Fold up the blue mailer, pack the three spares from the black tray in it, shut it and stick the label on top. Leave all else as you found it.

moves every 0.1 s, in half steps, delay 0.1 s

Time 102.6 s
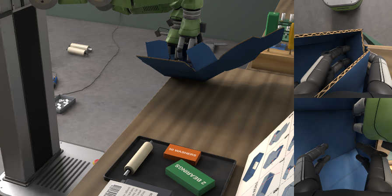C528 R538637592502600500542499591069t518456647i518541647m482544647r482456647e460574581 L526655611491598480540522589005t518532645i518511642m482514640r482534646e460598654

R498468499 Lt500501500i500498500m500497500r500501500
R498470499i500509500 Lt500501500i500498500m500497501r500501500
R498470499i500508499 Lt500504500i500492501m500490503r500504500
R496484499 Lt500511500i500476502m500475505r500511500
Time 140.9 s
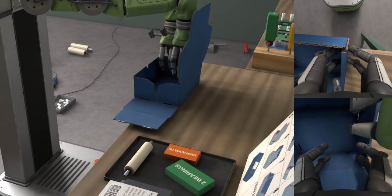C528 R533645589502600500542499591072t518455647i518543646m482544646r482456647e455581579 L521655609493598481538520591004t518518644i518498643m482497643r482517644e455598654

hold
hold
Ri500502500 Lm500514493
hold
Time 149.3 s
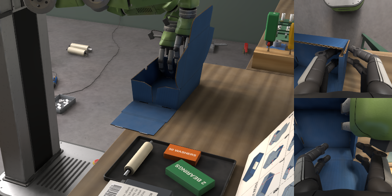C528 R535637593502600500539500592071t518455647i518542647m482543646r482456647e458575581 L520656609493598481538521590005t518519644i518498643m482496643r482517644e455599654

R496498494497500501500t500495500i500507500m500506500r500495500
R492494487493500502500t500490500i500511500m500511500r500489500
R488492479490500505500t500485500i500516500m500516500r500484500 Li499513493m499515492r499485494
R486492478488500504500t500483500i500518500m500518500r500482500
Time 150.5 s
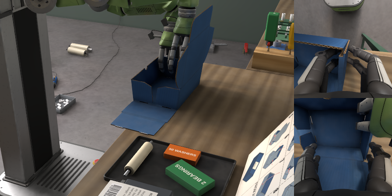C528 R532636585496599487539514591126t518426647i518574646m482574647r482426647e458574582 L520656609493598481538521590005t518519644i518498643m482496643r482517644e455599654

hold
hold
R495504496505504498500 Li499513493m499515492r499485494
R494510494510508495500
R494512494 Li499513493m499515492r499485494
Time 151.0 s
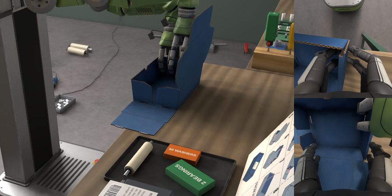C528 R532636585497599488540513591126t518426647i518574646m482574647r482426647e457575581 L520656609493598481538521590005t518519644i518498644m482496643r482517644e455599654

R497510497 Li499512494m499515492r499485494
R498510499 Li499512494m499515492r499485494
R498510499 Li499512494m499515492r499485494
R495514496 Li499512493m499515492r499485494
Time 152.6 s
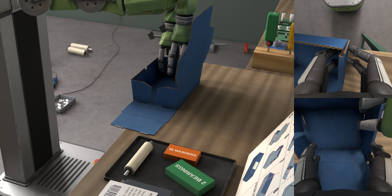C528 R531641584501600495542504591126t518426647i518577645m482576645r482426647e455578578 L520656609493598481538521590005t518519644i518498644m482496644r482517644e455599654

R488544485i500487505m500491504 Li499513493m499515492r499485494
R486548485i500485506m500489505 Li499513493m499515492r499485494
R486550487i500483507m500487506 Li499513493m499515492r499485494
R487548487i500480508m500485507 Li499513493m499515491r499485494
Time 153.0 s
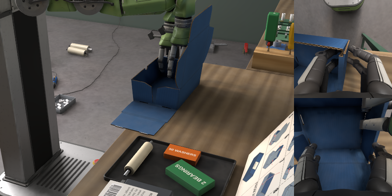C528 R531642583503600498542500591126t518426647i518581643m482580644r482426647e453580577 L520656609493598481538521590005t519519644i518498644m482496644r482517644e456599654

Ri500478509m500482507 Li499513493m499516491r499485494
Ri500476509m500480507 Li499513493m499516491r499485494
Ri500474510m500479508 Li499513493m499516491r499485494
Ri500472510m500478508 Li499513493m499516491r499485494
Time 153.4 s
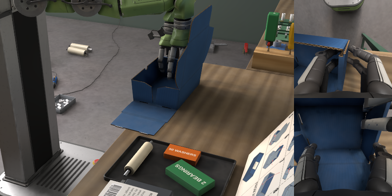C528 R531643582504600500541498591126t518426647i518582643m482580644r482426647e452581576 L520656609493598481538521590005t519518644i518498644m482496644r482517644e456599654

Ri500471510m500478508 Li499513493m499516491r499485494
Ri500470510m500477508 Lt500493498i499511494m499514492r499487495
Ri500469509m500477507 L499504502t500496499i499508496m499511494r499490496
Ri500468509m500476507 Lt500497499i499506497m499509495r499492497
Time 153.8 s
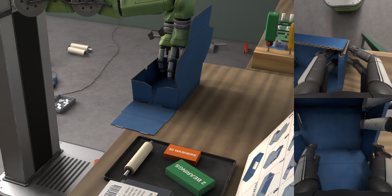C528 R531642582504600501541498591126t518426647i518580644m482578645r482426647e452581576 L520657609493598481538521590005t519518644i518497644m482496644r482517644e456599654

Ri500467509m500476507 L499506502t500498499i499505497m499508496r499494498
Ri500467509m500476507 Lt500499500i499505498m499507497r499495499
R486546487i500467509 Lt500500501i499504498m499507497r499496499
Ri500466509m500476507 Li499504498m499507496r499497499
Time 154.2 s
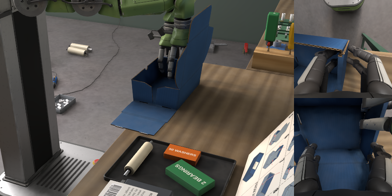C528 R531642583504600500541498591126t518426647i518578645m482576646r482426647e453581576 L520657609493598480538521590006t519519644i518496645m482495645r482516644e456599654

Li499504498m499507496r499497499
Ri500465509m500476507 Li499503499m499506497r499498500
Rm500475507 Lt500500499i499503499m499506498r499498500
Ri500465509 Li499503499m499506498r499498500
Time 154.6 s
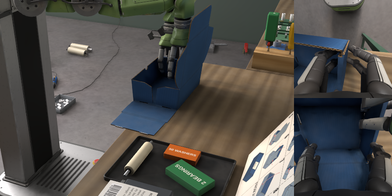C528 R531642583504600501541498591126t518426647i518577645m482575646r482426647e453581576 L520657609493598480538521590007t519519645i518496645m482495644r482517644e456599654

Ri500464508 Li499503498m499506497r499498499
R486546487m500475507 Li499503498m499506497r499498499
R486538491i500464508 Li499503498m499506497r499498499
R489528496i500464508 Li499503499m499505497r499498500
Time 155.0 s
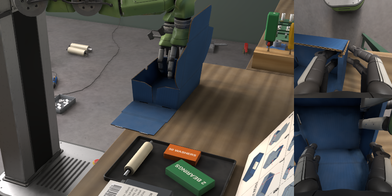C528 R532642583504600501541498591126t518426647i518575646m482574647r482426647e453581576 L520657609493598480538521590008t519520644i518496644m482495645r482517644e455599654

R492516499m500476506 L500504500i499503499m499505497r499498500
R495506502 Li499503499m499505497r499498500
R496498501m500481504 Li499503499m499505498r499498500
R494490498i500474504m500485503 Lt500500501i499503499m499506498r499498500
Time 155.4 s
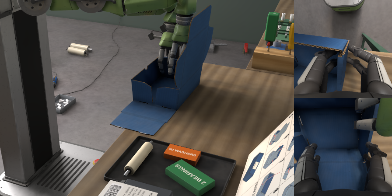C528 R532640585501600497543502590124t518426647i518566650m482565650r482426647e455578578 L520657609493598480538521590008t519520644i518496644m482494644r482517644e455599654

R490480492490500505500i500479503m500491502 Lt500501501i500504498m500506498
R489474490495500502500i500486502m500507499
R494476494i500519496m500518495 Lt500499500m500504499
Ri500527494m500518495 Li500502499
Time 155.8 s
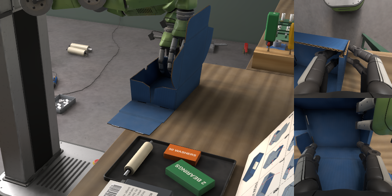C528 R531636584499600494543506590103t518426647i518545653m482558652r482426647e455576579 L520657609492598481538521590008t519521645i518497644m482494644r482517645e455599654

Ri500526494m500513496
R497500501
R494500494502500501500
R472496463507502498500i500502499 Lt500500499i500501500m500501500r500499500
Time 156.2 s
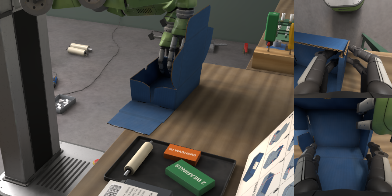C528 R531635584499600493543507590126t518426647i518573647m482573647r482426647e455575579 L520657609493598481538521590008t519520645i518497644m482494645r482517645e455599654

R449494428511504498500 Lt500501500i500499500m500499500r500501500
R431496411510504497500 Lt500502500m500499500r500502500
R425500409507502498500 L496498499t500503501i500498500m500498500r500503500
R423506415 L498492499t500503500i500497500m500498500r500503500
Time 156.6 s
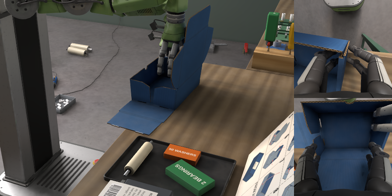C528 R521635570501600499545500589126t518426647i518574647m482574647r482426647e445578572 L520657609492598481538521590010t519522645i518495644m482493645r482518645e455599654

R427516422 L499482502t500506500i500492500m500492500r500506500
R440546440 L507452504503508499500t500512501i500479502m500480501r500513502
R455578457 L514420509505514498500t500517501i500472502m500474501r500518501
R474600478 L522404516505512498500t500519501i500470502m500473501r500521501
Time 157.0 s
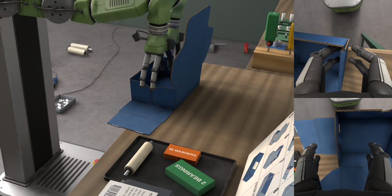C528 R508641555501600501545499589126t518426647i518574647m482574647r482426647e432584567 L521650610492598482541520589032t519531646i518483645m482481646r482527646e456597654

R486604491 L529410527t500519501i500474501m500476501r500521501
R494580498 L544434545499502502500t500519500i500477500m500478500r500520500
R497552501 L561460563497500503500t500519500i500480500m500480500r500519500
R499534502 L570482574495500502500t500515500i500481499m500480499r500519499
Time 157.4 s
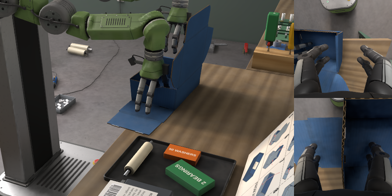C528 R505660553500600501545499589126t518426647i518574647m482574647r482426647e429592567 L528635617492598483544519588088t519555647i518451647m482451647r482552647e461589654

R499530502 L571492577495500502500t500514501i500481500m500481500r500519500
R497526501t500501500 L574498574495500502500i500483500m500484500
L581500566495500502500t500507500m500490500r500507500
Rt500503501r500502501 L591502548497500503500t500503499
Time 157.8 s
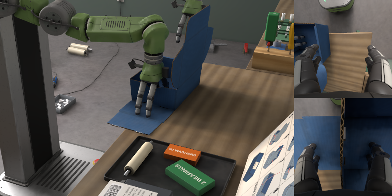C528 R505662553501600500545499589126t519424646i518574647m482574647r482425646e430594567 L543633632489597479544524587126t519572648i518427647m482428647r482573647e473585657

L598502529t500501499
L602500499499500502500i500501500
Rt499504501m500500499r500503501 L600500473
L590498446502500501500
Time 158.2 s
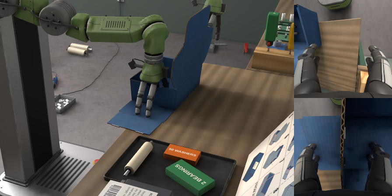C528 R506662553501600500545500589126t519424646i518574646m482574647r482424646e430594567 L563633637486596477543527586126t519574647i518426647m482426647r482574646e493578659

L571500429504500501500
Rt499505502r500504502 L525498415504500501500
L478500414
Rt499506502 L448502448
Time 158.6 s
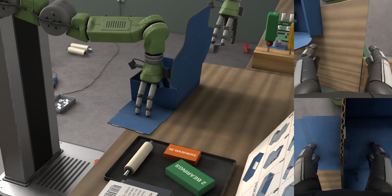C528 R506662553501600500545500589126t519424645i518574646m482574646r482424646e430594567 L573632623483596478543527586126t519574647i518427647m482426647r482574647e508567652

Rm500500501r500505502 L441502486499498496500i500494498
Rt499506503 L443502512498498495500i500495498
Rt498506503r500505502 L444504515497500497500
Rt498506503i500498501 L443502506499500497500i500495498
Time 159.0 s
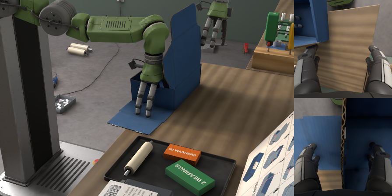C528 R506662553501600500545500589126t519425646i518575646m482575646r482425646e430594567 L562632621487597477543526587126t519574647i518428648m482426647r482574647e496575651

Rt499507502m500499501 L437504498499500497500
Rr500505502 L427506486497502497500i500495497
L421512477496502494500i500495497
Rt499507503i500497502m500498501 L427514467494500492500
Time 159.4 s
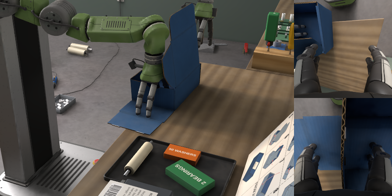C528 R506662553501600500545500589126t518425646i518575646m482575647r482425646e430594567 L548633620491597476543526586126t519574647i518427647m482426647r482574647e482582653

Rr500505503 L442514459493498489500i500495498
L473514444492500487500i500499500
Rt499508503i500497501r500506502 L502514433491500484500i500502502m500494498
Ri500497501r500506502 L525510439492498487500i500503502m500493497
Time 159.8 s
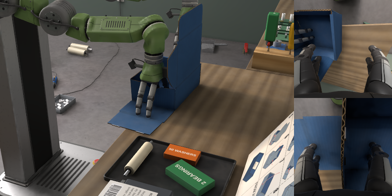C528 R506662553501600499545500589126t518425646i518575647m482575647r482425647e430594567 L539636611501596471545526585126t519574647i518423645m482430648r482574647e468589653

Ri500496501 L535506453493498489500
Rm500497500 L539502467m500495497
L536500476i500501500m500495498
Rt499508503 L522498486
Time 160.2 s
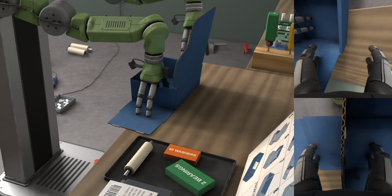C528 R506662553501600499545500589126t518425646i518575646m482575646r482426647e430594567 L546637602507594467546526585126t519574647i518425647m482425646r482574647e470590650

Rt499509503i500495502m500497501r500506502 L504500499
L474496521504500508500m500499500
Rm500497502 L447492543509502516500
Ri500494502m500496502 L441488560513502523500m500501500
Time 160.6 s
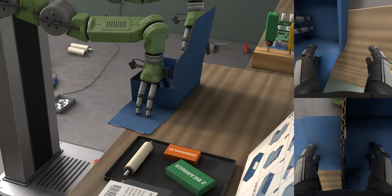C528 R506662553501600499545500589126t518425647i518575646m482575646r482426646e430594567 L544636604503595469546526585126t519574646i518426647m482423646r482574647e472589650

L452486566514504528500
Ri500494503 L474490544510502520500m500502500
L492496518
Ri500493503r500506502e496536501 Lm500501501e509514499
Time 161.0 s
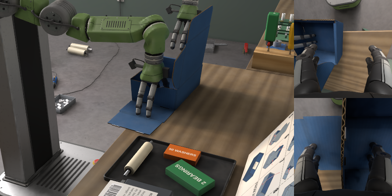C528 R506662553501600499545500589126t518425647i518575646m482575646r482426646e430594567 L535633614490596476543526586126t519574646i518426646m482425646r482574647e470585653

Rm500495502 Le508516496
Rt499510502
hold
Ri500492503 L500502500m500501500
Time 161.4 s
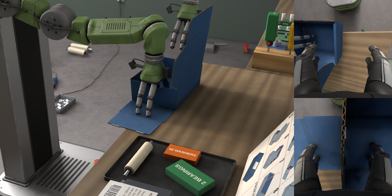C528 R506662553501600500545500589126t518425646i518575646m482575646r482426646e430597567 L535633614489596476543526586126t519574646i518426646m482425647r482574647e470586653

hold
R495512502t500506502i500492501m500493501r500507501 L497500501504502501500t500496500i500504500m500504500r500496500
R495474502t500503502i500489501m500489501r500511501 L484498505509502505500t500490500i500510500m500509500r500490500
R495434502501502503500t500502501i500487500m500487500r500514500 L468494508515502505500t500488500i500512500m500512500r500488500
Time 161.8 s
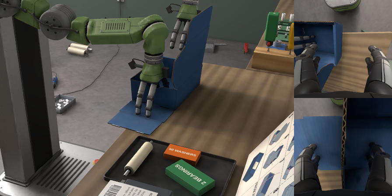C528 R505661553501600500545500589126t518426646i518573646m482572646r482427646e429597567 L535633615488597478544525586126t519571647i518429647m482428647r482571647e470586653

R494400498t500507502i500492503m500492503r500508503 L456490504518502504500t500490500i500511500m500511500r500489500
R484396490503502499500t500520503i500478504m500478504r500522504 L454490493516502501500t500493500i500511500m500511500r500489500
R469412473507500498500t500501499i500498499m500499499r500501499 L458496475515502499500t500494500i500511500m500511500r500489500
R453438450511500499500t500499497i500503497m500503497r500497497 L465502461515502494500t500495500i500511500m500511500r500489500
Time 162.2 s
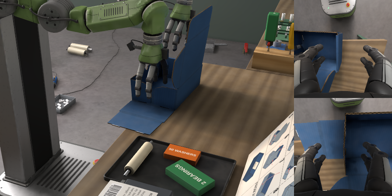C528 R504643552501600501546498589098t518440650i518554650m482554650r482446650e428591567 L527632615486598489544516588099t519559647i518443647m482443647r482557647e466583652

R440468433515500499500t500497497i500509496m500509496r500491496 L470506452511502491500t500494500i500511500m500511500r500489500
R431492424518500498500t500504499 L474506451510500491500t500493500i500511500m500511500r500489500
R428506421518500496500t500502500i500501500m500501500r500499500 L474506451507500492500t500492500i500505500m500504500r500496500
R430512421516500495500t500502500 L474506451507500492500t500492500i500505500m500504500r500495500
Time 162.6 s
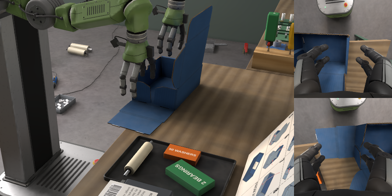C528 R491638538503599512546488588107t518438647i518561646m482561646r482440646e421587563 L521633605492600498545506589079t519551647i518456647m482456647r482544647e462584648

R432518422513500494500 L476510452505500491500t500491500i500503500m500504500r500496500
R433524424511500491500 L478514452501500490500t500502500i500504500
R433528424511502491500 L480518453499500491500t500494499i500515498m500516498r500485498
R434534427510504491500 L484524461496500494500t500497500i500501500m500501500r500499500
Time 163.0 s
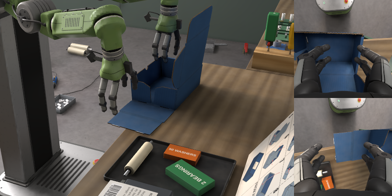C528 R478642522509597523545476586106t518439646i518561647m482561647r482439647e415589558 L517636595498600501546500589069t519545647i518460647m482460647r482540647e460585644

R435544431511506491500 L495536477497500497500t500490499i500510498m500510498r500490498
R438554441513512494500 L504548493t500499500i500494500m500494500r500506500
R440566454513518498500 L509552499i500495500m500495500r500505500
R447576469515520501500 L511552499i500493501r500507501
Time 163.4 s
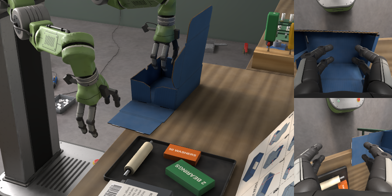C528 R465651508516594532548465580106t518439646i518561647m482561647r482439647e412593553 L516644590500600500546500589056t519538646i518466646m482466646r482534646e460589642

R470582488513512498500 L516550497
R491586501508504496500 L521548494
R502586507506500496500 L523546493
R507576517505500498500 L523542495
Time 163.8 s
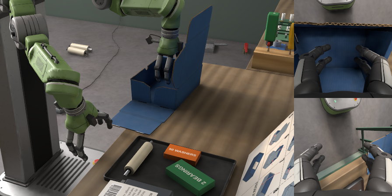C528 R460669505520590539553457573106t518439646i518561647m482561647r482439647e411599548 L520654589500600500546500589063t519540646i518461647m482461646r482539647e462593640

R519544538 L513534498501500498500
R526510555 L504526501
R521468545 L497522503501500498500
R512442527499500497500 L497520503501500498500
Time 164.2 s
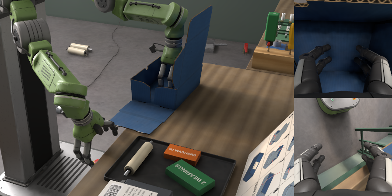C528 R464676513520589541553455572106t518439646i518561647m482560647r482439647e411603551 L523661588500600500546499589063t519540646i518461646m482461646r482539647e464595639

R510430514499496496500
R511438510501494498500m500501499 Li500499501m500499501
R509462505
R503488503500498500500 Lm500498501
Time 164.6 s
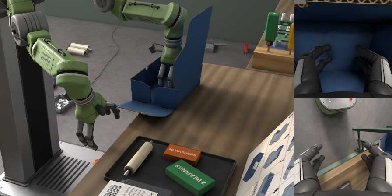C528 R466663516521589540550455574106t518439646i518561647m482560647r482439647e410599554 L523661588501600500546500589063t519540646i518461646m482461646r482540646e465595638

hold
Re501516498 Li500498502e496518499
Rm500502500e503516499 Lm500497501r500500501
R502500501 Li500497502m500497502
